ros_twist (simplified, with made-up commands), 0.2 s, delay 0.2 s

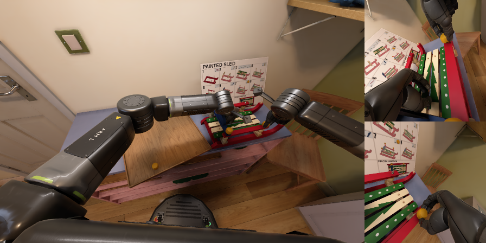R 454 -372 135, 0 1 -100, 64 -76 -1, 19, tips 14 32 124, 24 67 125, 6 64 125, -10 42 56, -22 42 51. L 497 -213 79, 0 0 -100, -71 70 0, 15, tips 15 -32 124, 24 -62 126, 6 -62 125, -10 -40 66, -21 -39 60. Base. Head 3 49. Camera 86 2 580, 63 4 -77, 5 -100 0

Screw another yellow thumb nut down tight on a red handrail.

right_twist: {linear: {x: 0.005, y: -0.003, z: 0.001}, angular: {x: -0.02, y: -0.02, z: 0.53}}
right_gripper: {position: 0.022}
right_thumb: {thumb_x: -0.001, thumb_y: -0.023, thumb_z: 0.003}
right_index: {index_x: 0.000, index_y: 0.010, index_z: 0.000}
right_middle: {middle_x: 0.000, middle_y: 0.015, middle_z: 0.002}
right_ring: {ring_x: 0.000, ring_y: 0.000, ring_z: 0.000}
right_little: {little_x: 0.000, little_y: 0.000, little_z: 0.000}
left_twist: {linear: {x: -0.001, y: 0.002, z: 0.001}, angular: {x: 0.00, y: 0.00, z: 0.00}}
left_gripper: {position: 0.028}
left_thumb: {thumb_x: 0.000, thumb_y: 0.000, thumb_z: 0.000}
left_index: {index_x: 0.000, index_y: 0.000, index_z: 0.000}
left_middle: {middle_x: 0.000, middle_y: 0.000, middle_z: 0.000}
left_ring: {ring_x: 0.000, ring_y: 0.000, ring_z: 0.000}
left_little: {little_x: 0.000, little_y: 0.000, little_z: 0.000}
cmd_vel: {linear: {x: 0.000, y: 0.000}, angular: {z: 0.00}}
head: {pan: 0.00, tilt: 0.00}
